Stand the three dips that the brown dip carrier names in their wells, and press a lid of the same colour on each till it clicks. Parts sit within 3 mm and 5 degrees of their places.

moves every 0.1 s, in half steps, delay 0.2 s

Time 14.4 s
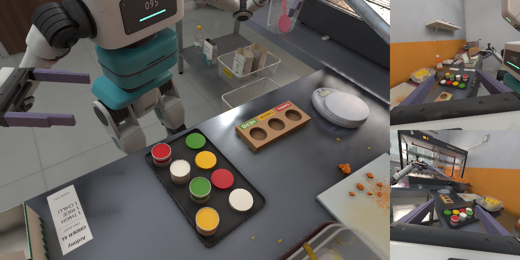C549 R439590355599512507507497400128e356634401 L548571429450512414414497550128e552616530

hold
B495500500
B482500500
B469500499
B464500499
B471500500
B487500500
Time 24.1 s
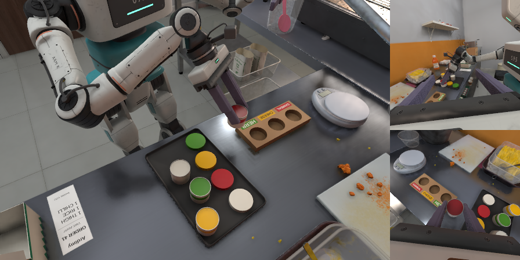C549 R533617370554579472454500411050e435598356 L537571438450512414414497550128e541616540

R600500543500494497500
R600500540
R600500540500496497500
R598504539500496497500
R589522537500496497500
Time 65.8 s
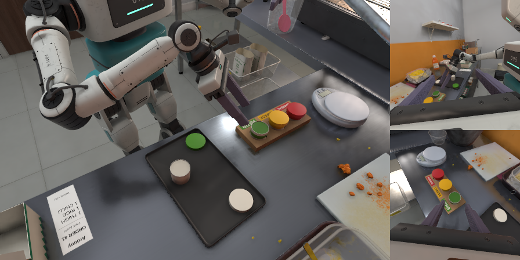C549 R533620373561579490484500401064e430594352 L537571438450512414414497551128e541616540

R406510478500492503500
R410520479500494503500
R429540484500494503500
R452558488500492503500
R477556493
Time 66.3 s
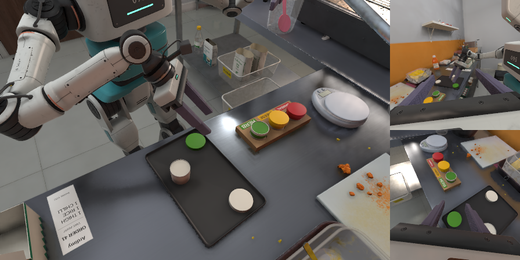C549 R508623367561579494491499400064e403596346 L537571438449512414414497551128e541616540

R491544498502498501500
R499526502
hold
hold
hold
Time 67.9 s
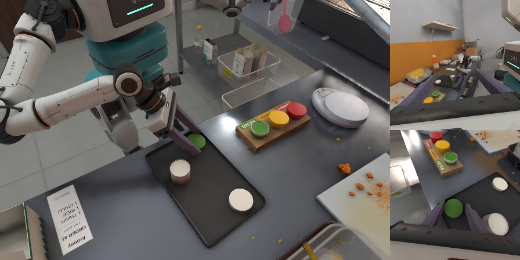C549 R503640364560580497494500400064e391602348 L537571438450512414414497550128e541616540

R500500500500500500497
hold
hold
R500500500500500500497
hold
R500500500500500500497
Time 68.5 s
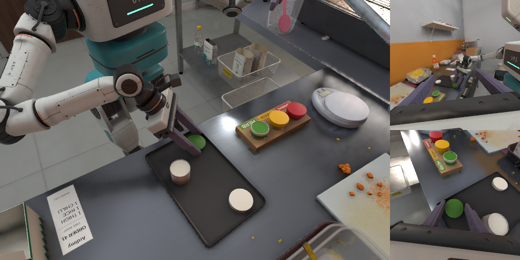C549 R503641364560580497494500400061e391603348 L537571438450512414414497550128e541616540

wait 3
R500500500500500500497
hold
hold
R500486500
R500468500
R500454500
R504446501
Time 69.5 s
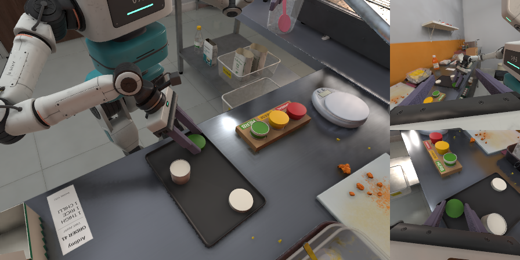C549 R503638364560580497494500400058e391602348 L537571438450512414414497550128e541616540

R523442504500504500500e539474491
R546446508500508500500
R571464516500510500500
R587482521500512500500
R594492522500512500500
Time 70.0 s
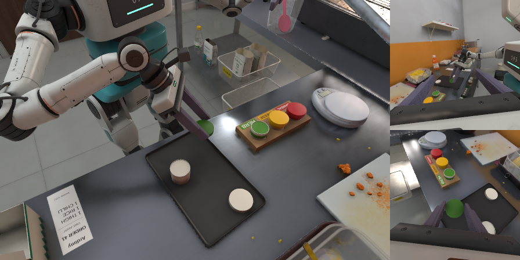C549 R510624365560580494491500400058e401596346 L537571438450512414414497550128e541616540

R594498522498512499500
R588504520498510499500
R581508519498510499500
R559516514498508499500
R538520508500504497500
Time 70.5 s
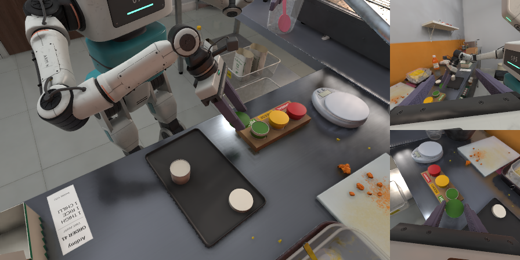C549 R535623371558581488480500402058e428595352 L537571438450512414414497550128e541616540

R517516501
hold
R500500500500500500500
hold
R503500500500500497500
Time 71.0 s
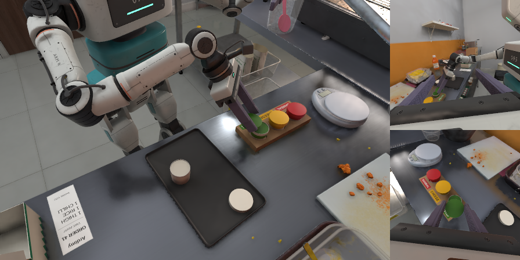C549 R542626373558580486477500403058e436596356 L537571438450512414414497550128e541616540

R515504497498500490500
R526510494496500480500
R525512495495500478500
R520510496496500480500
R514506496498500487500
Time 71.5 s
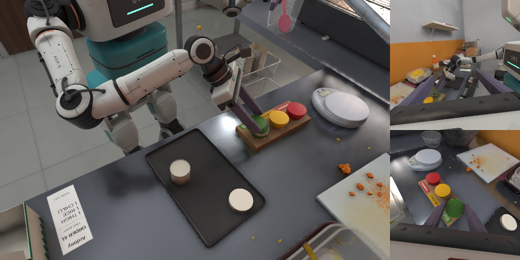C549 R546628372566574485477500403058e435598356 L538571438450512414414497550128e541616540

R511504496500500497500
R507506498502500510500
R504508501504500520500
R500510500505500522500
R497508500504500520500
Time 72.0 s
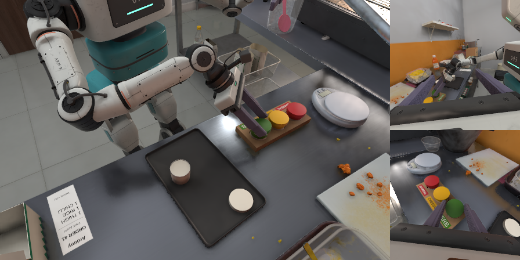C549 R549630371567573484477500403058e435601357 L537571438450512414414497550128e541616540

R497506500
R500504500500500503500
hold
hold
R500502500502500501509
hold
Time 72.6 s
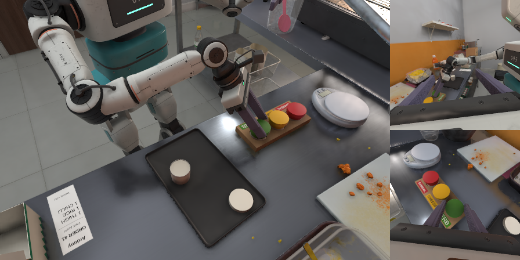C549 R549631371559580486477500403058e440597359 L537571438450512414414497550128e541616540

hold
hold
hold
hold
R500496500
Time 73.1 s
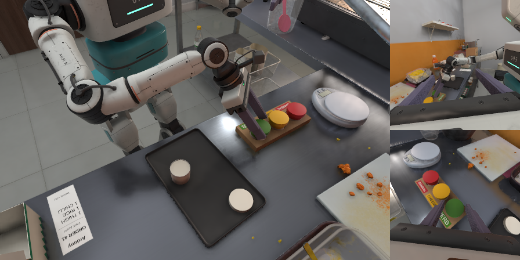C549 R549631371558580487477500403067e440597359 L537571438450512414414497550128e541616540

R500484500
R500474500
R503478500
R504488498
hold
R500498500
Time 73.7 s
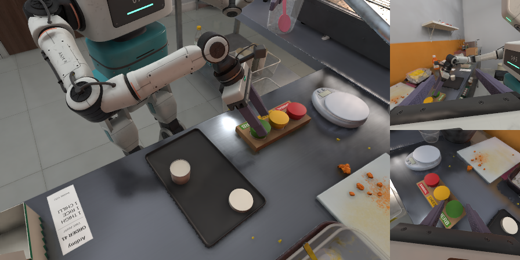C549 R549627371558580487477500403067e441595359 L537571438450512414414497550128e541616540

R500500500500500500460
R500500500500500500460
R500500500500500500460
R500500500500500500472
hold
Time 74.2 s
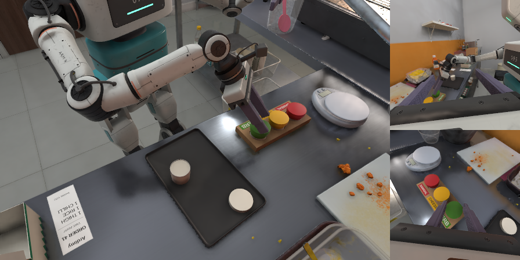C549 R550627371558580487477500403041e442594359 L537571438450512414414497550128e541616540

hold
R500502500
R500510500
R498518499
R498524499
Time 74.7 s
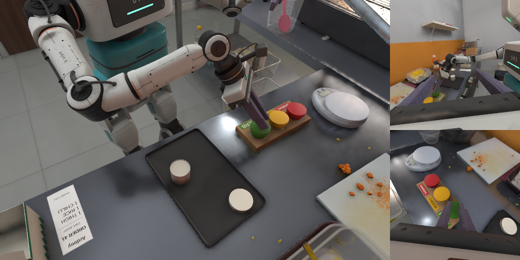C549 R550627371558580487477500403024e442595359 L537571438450512414414497550128e541616540

R496530499
R494542498
R491556498
R491568498
R490576497
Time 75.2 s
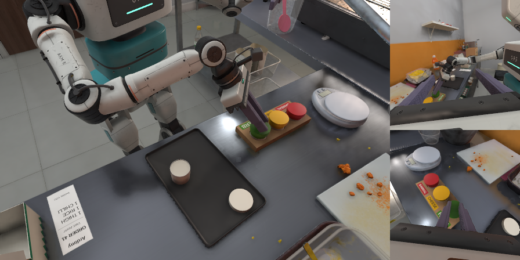C549 R550629371561578486477500403024e440597358 L537571439450512414414497550128e541616540

R490578497
R490578497503502515500
hold
hold
R494554498
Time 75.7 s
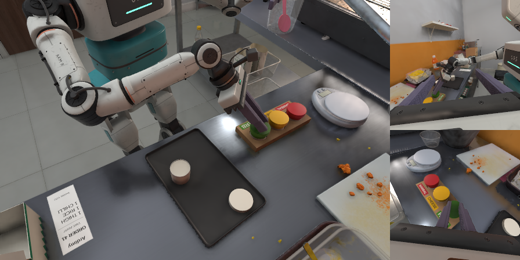C549 R549629371564575485477500403024e438599358 L537571439450512414414498550128e541616540

R496530499
R500506500
R504480501502500510540
R502448507502500504540
R497426513500500500540
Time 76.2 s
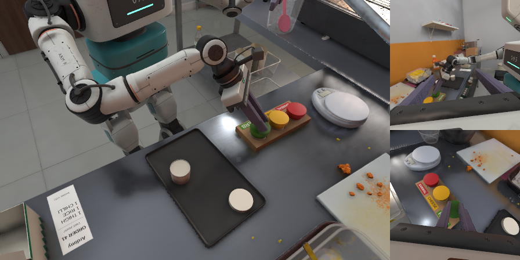C549 R549629371559580486477500403024e440596358 L537571438450512414414497550128e541616540

R492428522498502499540
R488434529498502499540
R489448528500500497540
R490464521
R494484510
